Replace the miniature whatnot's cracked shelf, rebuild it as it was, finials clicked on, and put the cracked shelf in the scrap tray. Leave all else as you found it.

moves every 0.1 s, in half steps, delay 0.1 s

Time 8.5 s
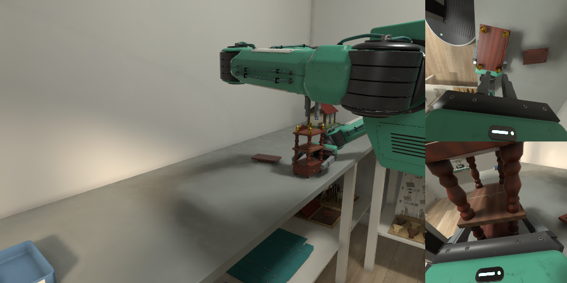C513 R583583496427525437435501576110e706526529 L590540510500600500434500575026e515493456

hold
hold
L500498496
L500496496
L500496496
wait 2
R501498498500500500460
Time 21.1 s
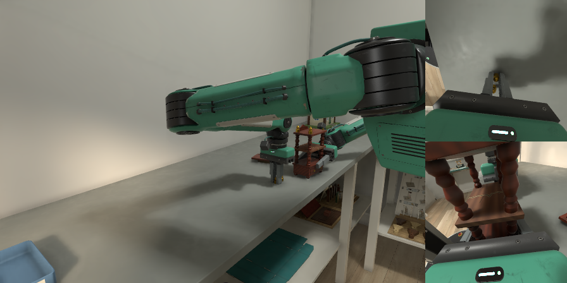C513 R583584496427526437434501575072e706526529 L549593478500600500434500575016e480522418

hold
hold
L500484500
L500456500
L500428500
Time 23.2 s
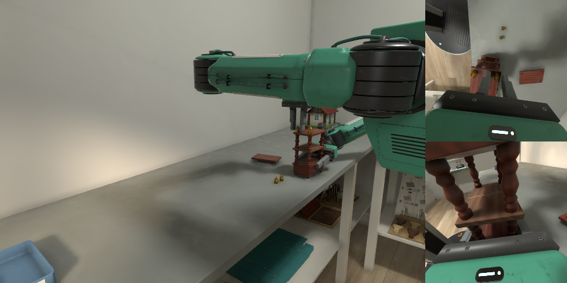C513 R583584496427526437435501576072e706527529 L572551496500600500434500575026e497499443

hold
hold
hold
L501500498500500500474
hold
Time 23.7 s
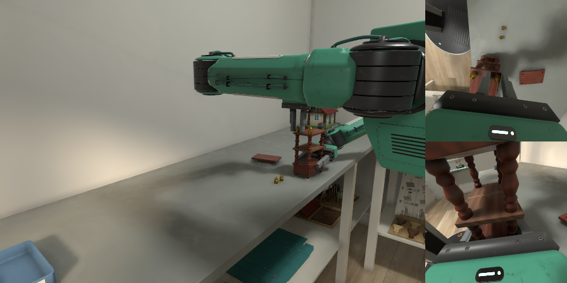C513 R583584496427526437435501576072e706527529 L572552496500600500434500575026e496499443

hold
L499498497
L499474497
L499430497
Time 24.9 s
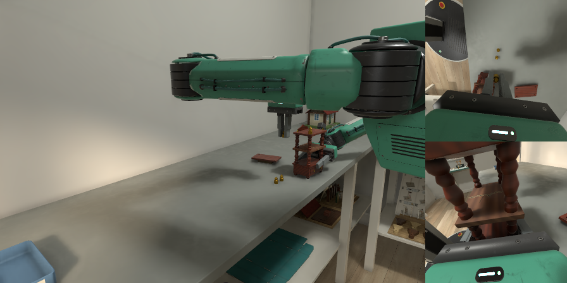C513 R583584496427526437434501576072e706527529 L555556482500600500434500575013e483501426

L448592457e469544439
L452592458e473544441
L464596465e482550452
L479594481e493546474
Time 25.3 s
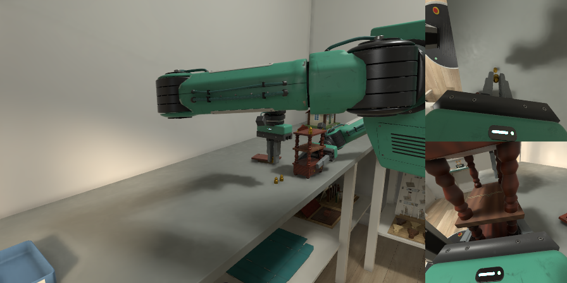C513 R583584496427526437434501576072e706526529 L545575473500600500435500576013e476511413

L492586493e503544493
L499566497e504534500
L501542498
L500522500
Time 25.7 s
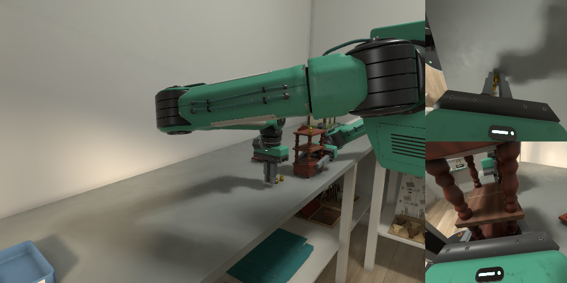C513 R583584496427526437435501576072e706526529 L543592472500600500435501576013e476520410

L500508500
hold
hold
L501500498500500500513
hold
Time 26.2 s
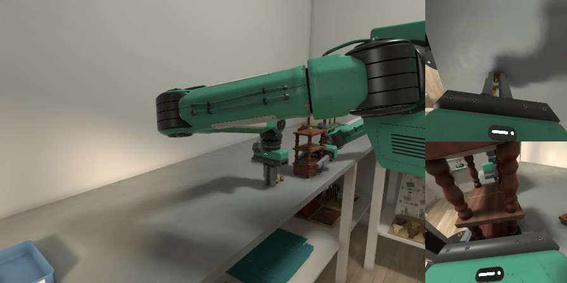C513 R583584496427526437434501576072e706526529 L543593472500600500434500576013e476521410

hold
hold
L500484500
L500456500
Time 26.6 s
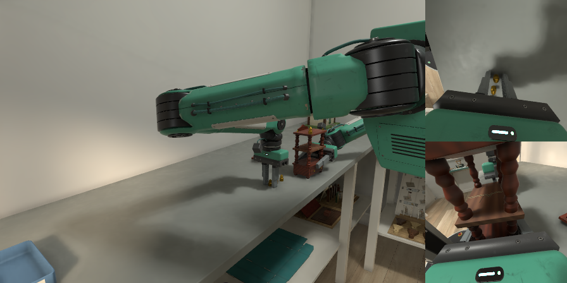C513 R583584496427526437434501576072e706526529 L543593472500600500435500576026e476521410

L507428503
L523410507
L540406513e514452542
L554408520
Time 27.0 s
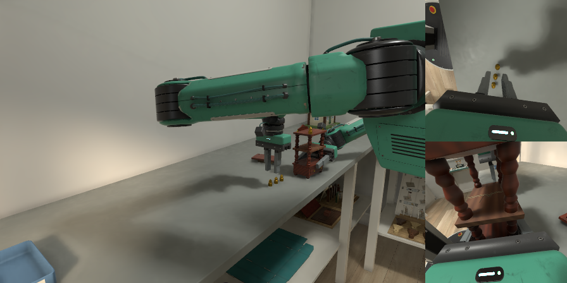C513 R583584496427526437434501576072e706527529 L547576473500600500434500576026e477513414

L564412524
L566414525
L564414524
L564412524
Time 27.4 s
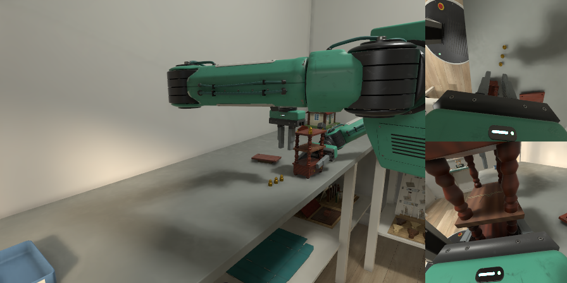C513 R583584496427526437434501576072e706527529 L560558479500600500435500576026e484504427

L566416525
L569420526e552448560
L570448524
L566490523
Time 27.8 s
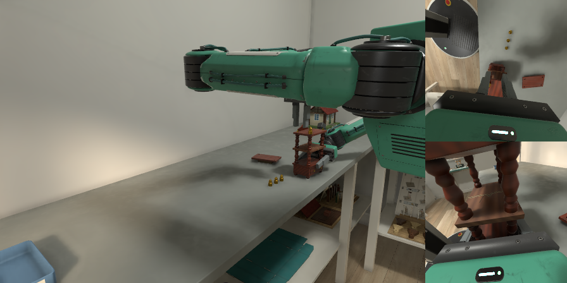C513 R583584496427526437434501576072e706527529 L572543484500600500435500576026e491496436

L548530516500500500500
L522550508
L504546501
L499528497
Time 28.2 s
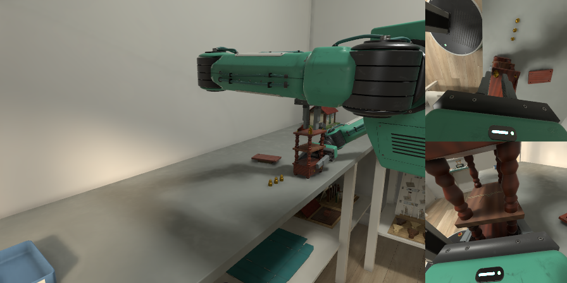C513 R583584496427526437434501576072e706526529 L581549487500600499434500576026e499497445

L499510497
hold
hold
hold
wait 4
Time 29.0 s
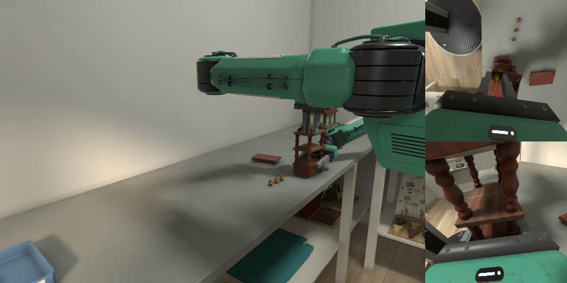C513 R583584496427526437434501576072e706526529 L581552487500600500435500576026e499499445

L500500500500500500474
hold
hold
hold
L499474497
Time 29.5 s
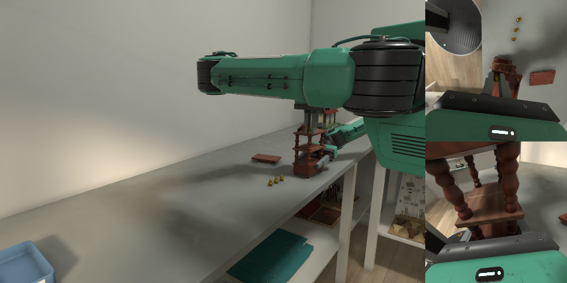C513 R583584496427526437435501576072e706526529 L581552487500600500435500576013e499499445

L498430499
L482412491
L452438475
L428488464e445496441
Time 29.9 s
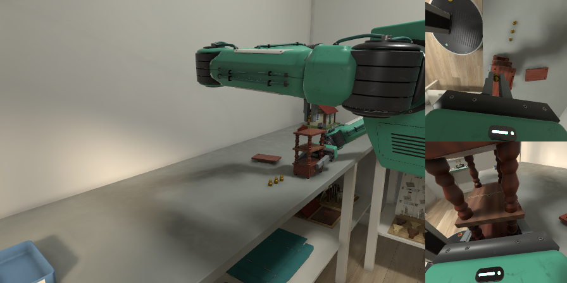C513 R583584496427526437434501576072e706527529 L578540486500600500435500576013e498494444

L422534462
L426564464
L429576467
L433578468
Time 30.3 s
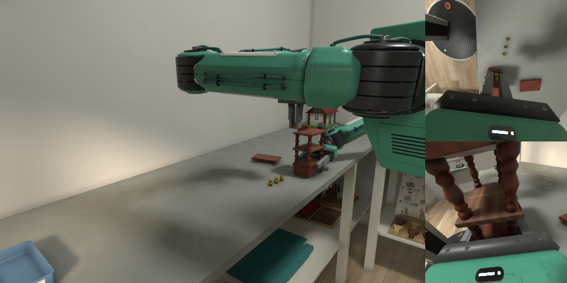C513 R583584496427526437434501576072e706527529 L563547479500600500435500576013e486497431

L433578468
L433578468
L434576466e468538430
L437578470e470530431
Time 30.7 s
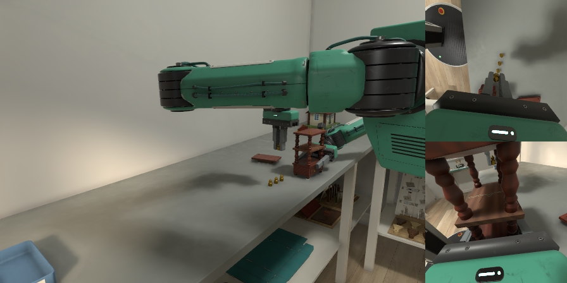C513 R583584496427526437434501576072e706527529 L549564472500600500435500576013e478507416

L440582471
L457586477
L477588487
L493578495
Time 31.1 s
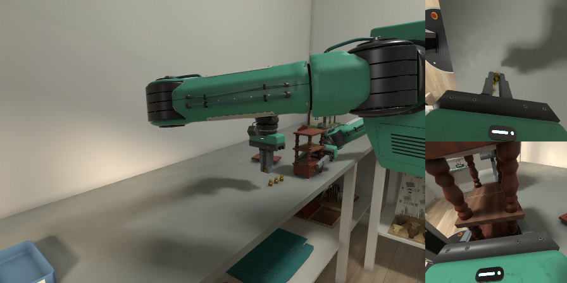C513 R583584496427526437435501576072e706526529 L538582467500600500435500576013e473514404

L500562500
L502540501
L501520498
L501508498
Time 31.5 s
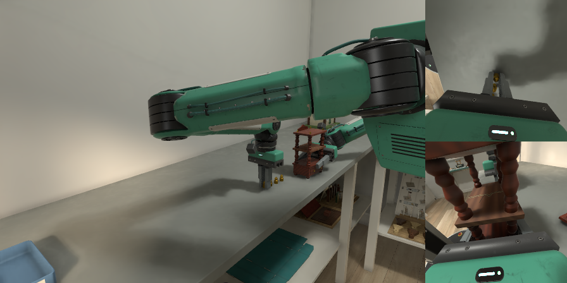C513 R583584496427526437435501576072e706526529 L537593467500600500435500576013e474522403

hold
hold
L500502500500500500540
L500502500500500500540
L497502501500500500540
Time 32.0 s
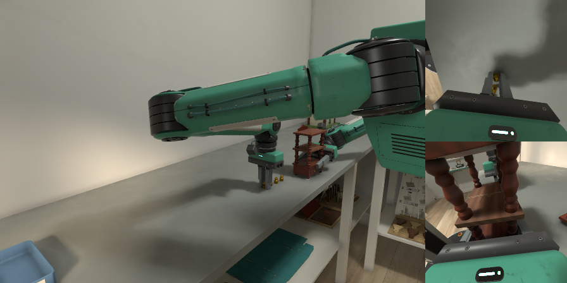C513 R583584496427526437434501576072e706526529 L538593467500600500435500576035e474522403

L497502501500498500536
hold
hold
L497486501500500500500
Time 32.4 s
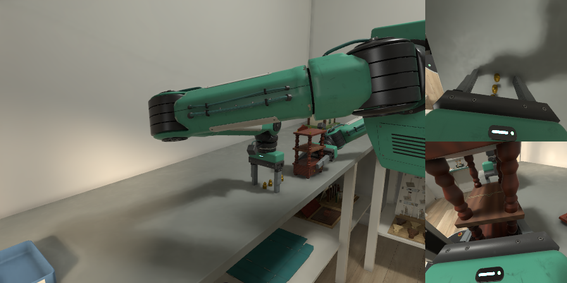C513 R583584496427526437434501576072e706526529 L538594467500600500434500575081e474522403

L497458501
L507428505e496460509
L518410509
L531406520
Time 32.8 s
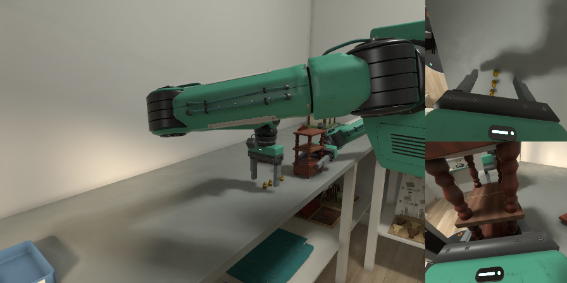C513 R583584496427526437434501576072e706526529 L538584468500600500434500575082e473515404

L543410527
L550412532
L551412534
L551414534e529454564
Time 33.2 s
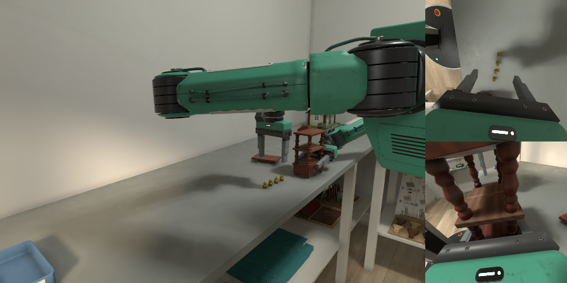C513 R583584496427526437434501576072e706526529 L546567473500600500434500575082e476510412

L554414533e534448562
L557420536
L566430542
L572446546
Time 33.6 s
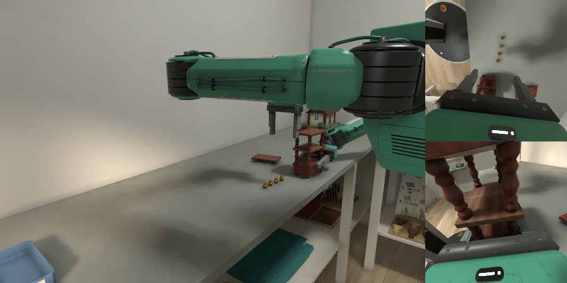C513 R583584496427526437434501576072e706527529 L557550480500600500434500575082e483499425

L579466551
L584480555
L588492556
L576510548e567500561
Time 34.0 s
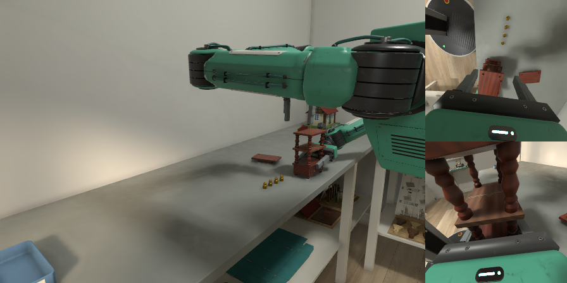C513 R583584496427526437434501576072e706527529 L575541493500600499434500575082e500495445

L552532532e547512541
L526550516e524526522
L509556504e504532506
L503544499
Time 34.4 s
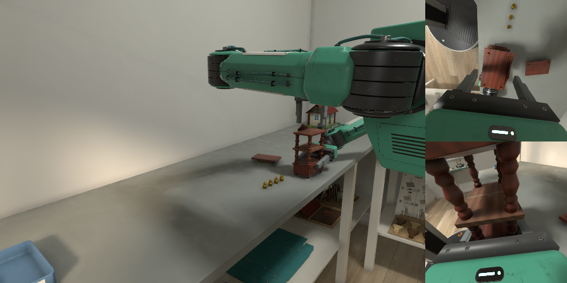C513 R583584496427526437434501576072e705526529 L585547499500600499434500575082e506497451

L499526497
hold
L499502497
hold
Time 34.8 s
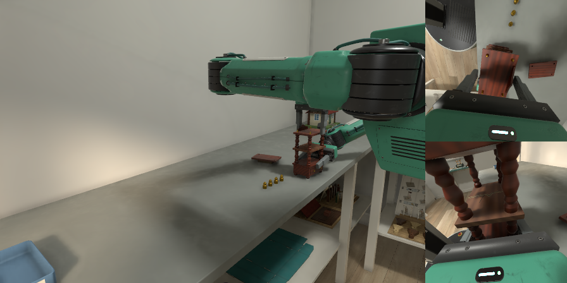C513 R583584496427526437435501576072e706527529 L585554499500600500434500575082e506500451

hold
L499498497500500500460
L499498497500500500460
L501498498500500500460
L500498500500500500490
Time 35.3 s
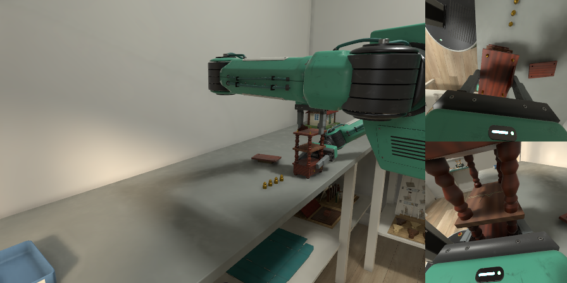C513 R583584496427526437434501576072e706527529 L585554499500600500434500575071e506500451

L498486499500500500490
L499464497500500500490
L484446503
L459440512
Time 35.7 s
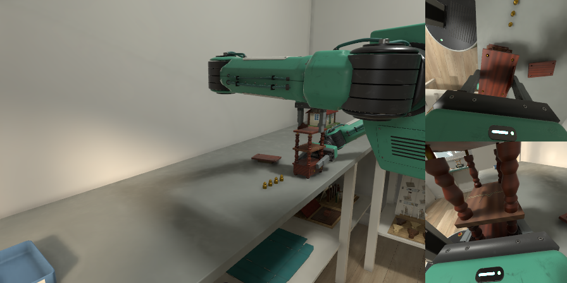C513 R583584496427526437435501576072e706527529 L585549499500600499434501575071e506497451

L430452523
L407478531
L397508534
L400532533e463516467
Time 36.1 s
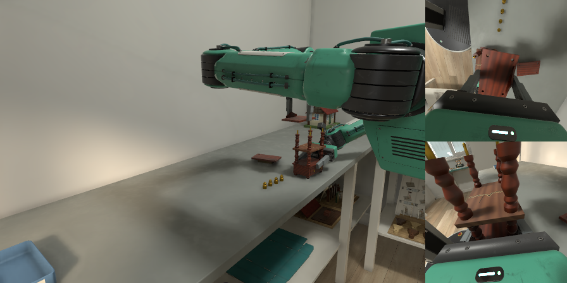C513 R583584496427526437435501576072e706527529 L572542504500600499434501575071e500495446

L407550531502500501500
L415562528
L419572527
L422576526
